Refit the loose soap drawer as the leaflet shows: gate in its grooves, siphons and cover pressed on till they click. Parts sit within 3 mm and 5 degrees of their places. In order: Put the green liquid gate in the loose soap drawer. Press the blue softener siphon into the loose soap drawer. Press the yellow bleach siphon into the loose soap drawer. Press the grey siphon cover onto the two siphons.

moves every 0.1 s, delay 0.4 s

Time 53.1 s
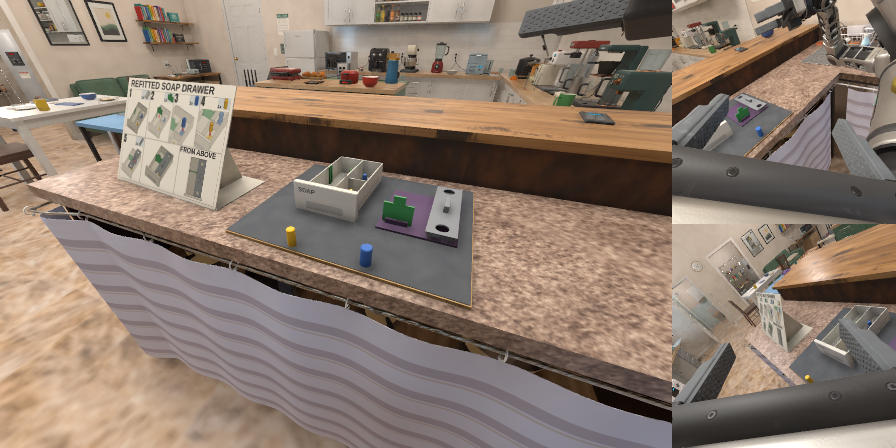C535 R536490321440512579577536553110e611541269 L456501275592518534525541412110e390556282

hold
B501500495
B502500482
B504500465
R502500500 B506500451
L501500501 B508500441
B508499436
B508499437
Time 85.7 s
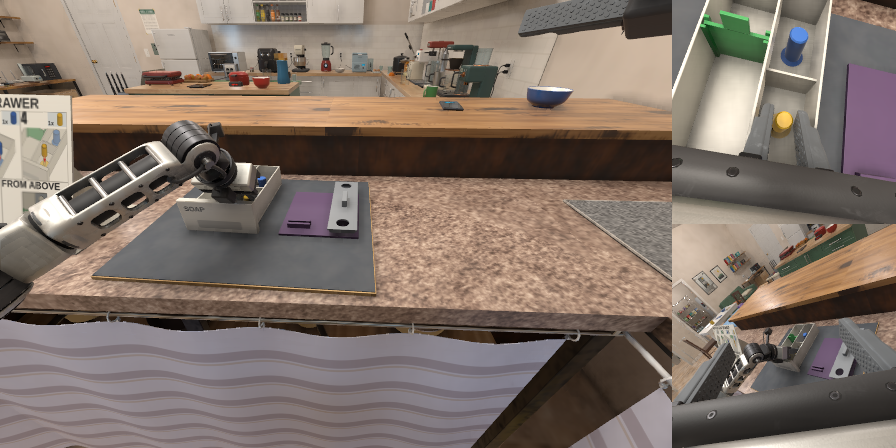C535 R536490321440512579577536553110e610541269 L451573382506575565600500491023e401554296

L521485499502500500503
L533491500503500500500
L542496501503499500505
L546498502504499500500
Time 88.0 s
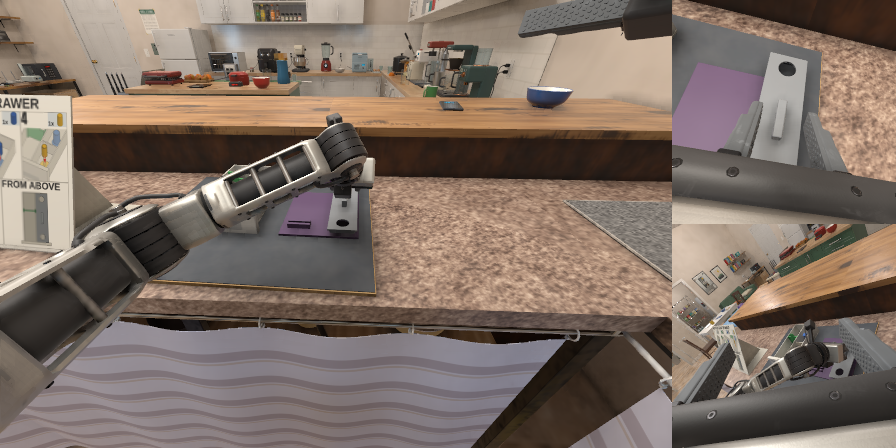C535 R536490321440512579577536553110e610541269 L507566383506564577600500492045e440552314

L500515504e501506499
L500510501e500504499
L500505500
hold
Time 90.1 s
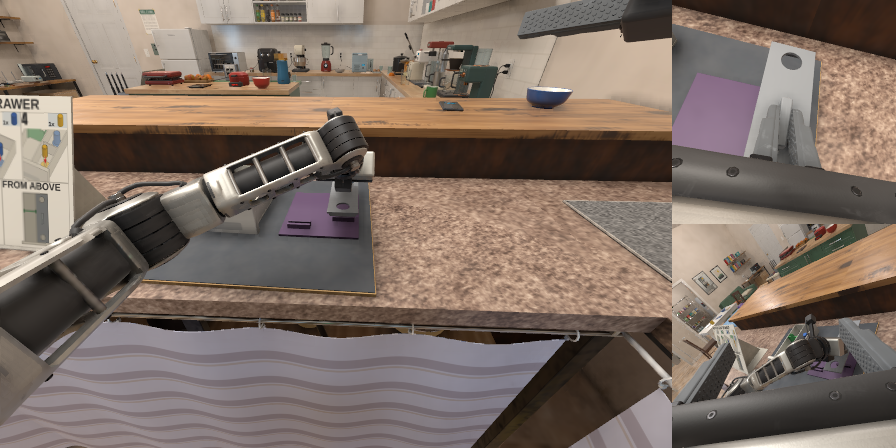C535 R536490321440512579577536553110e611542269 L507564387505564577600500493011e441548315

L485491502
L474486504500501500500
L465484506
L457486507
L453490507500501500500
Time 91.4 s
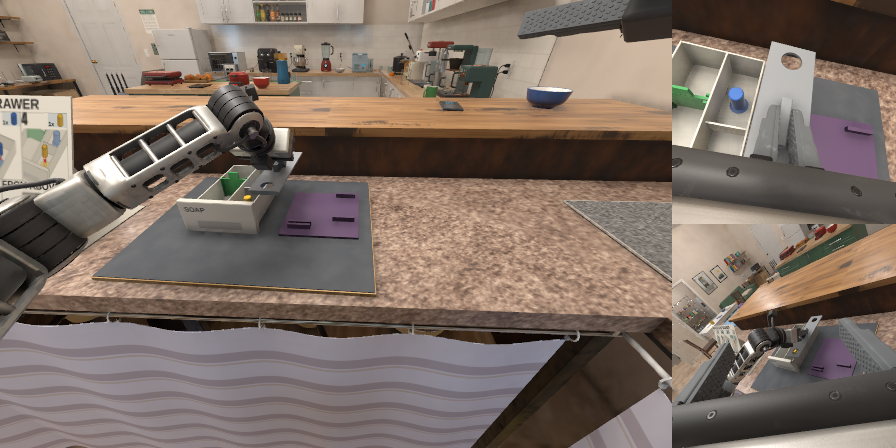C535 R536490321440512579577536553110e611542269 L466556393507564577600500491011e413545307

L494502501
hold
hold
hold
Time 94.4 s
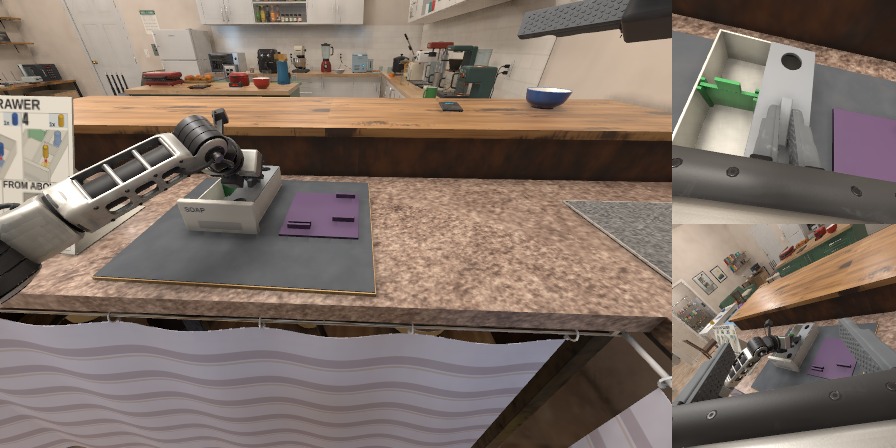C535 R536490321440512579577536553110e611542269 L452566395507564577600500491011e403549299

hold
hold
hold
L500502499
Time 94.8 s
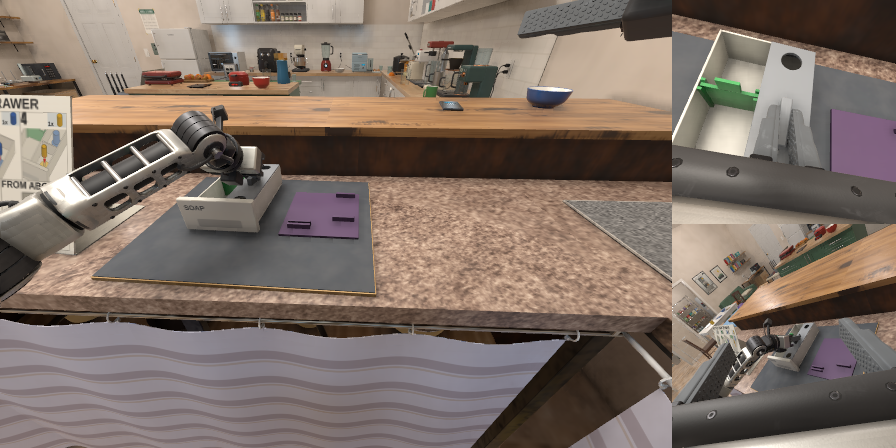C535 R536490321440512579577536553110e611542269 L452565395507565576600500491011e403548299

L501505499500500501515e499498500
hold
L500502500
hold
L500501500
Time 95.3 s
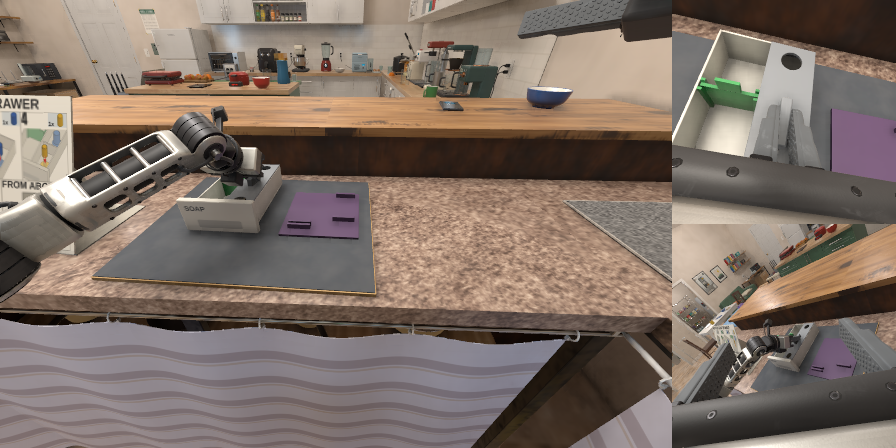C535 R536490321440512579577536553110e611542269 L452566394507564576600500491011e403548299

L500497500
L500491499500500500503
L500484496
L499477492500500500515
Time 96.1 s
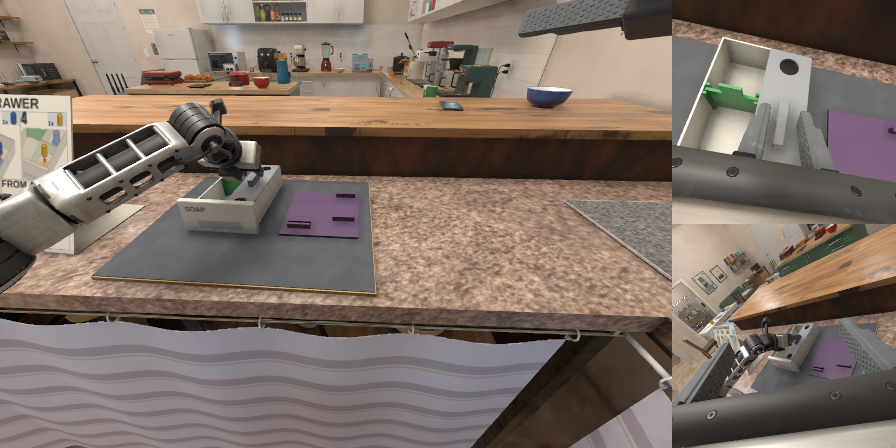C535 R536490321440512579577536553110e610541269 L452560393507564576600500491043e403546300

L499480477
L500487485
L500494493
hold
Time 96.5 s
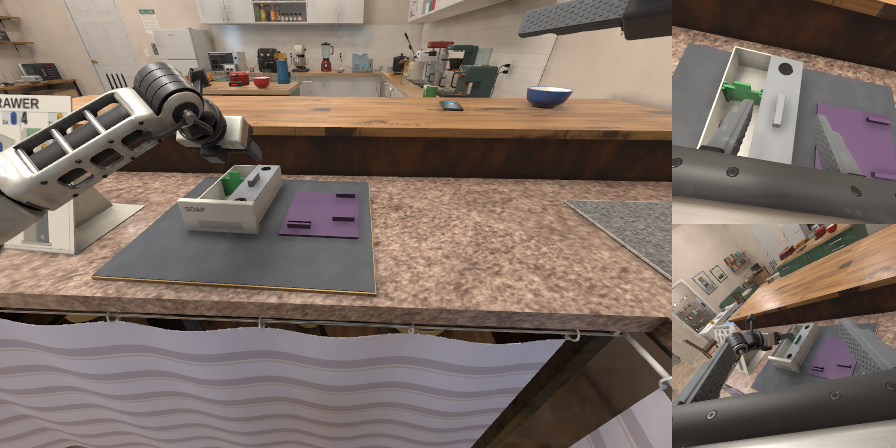C535 R536490321440512579577536553110e610541269 L452547383507564577600500491070e399542297

hold
hold
hold
hold
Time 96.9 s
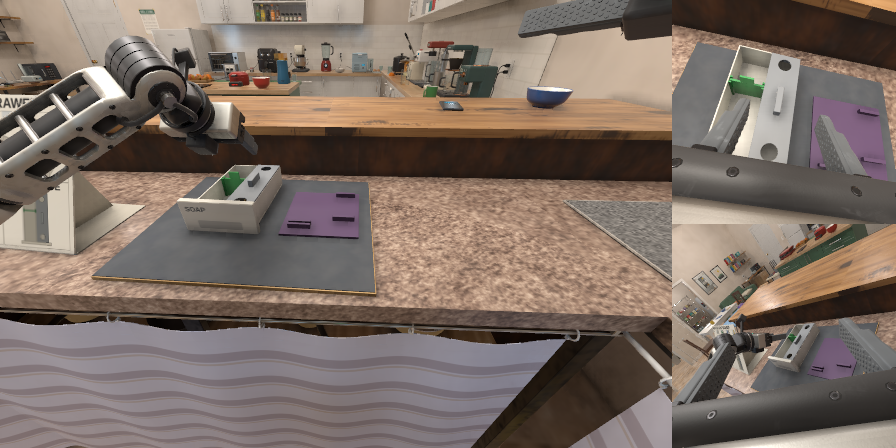C535 R536490321440512579577536553110e610541269 L451542377507564576600500491070e397539295

hold
hold
hold
hold
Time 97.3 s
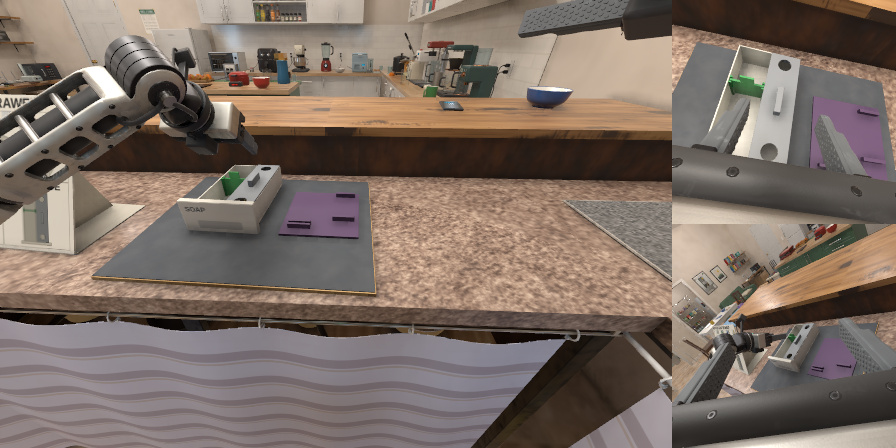C535 R536490321440512579577536553110e610541269 L451542377507564576600500491070e397539295

hold
hold
hold
hold
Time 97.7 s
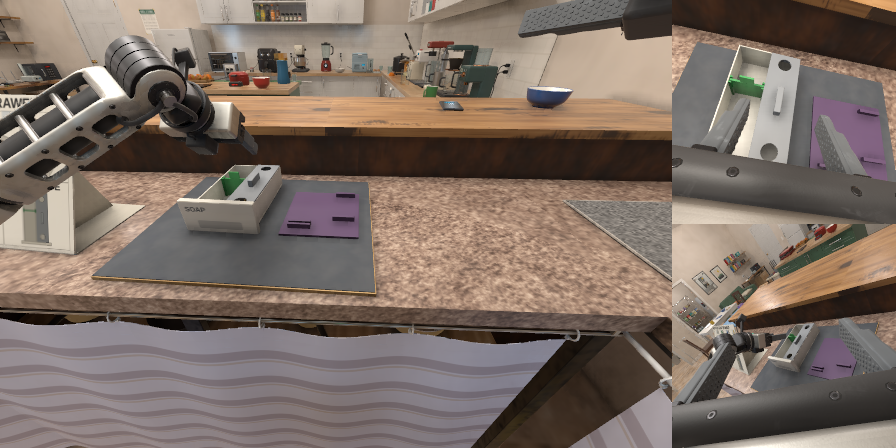C535 R536490321440512579577536553110e610541269 L451542377507564576600500491070e397539295

done
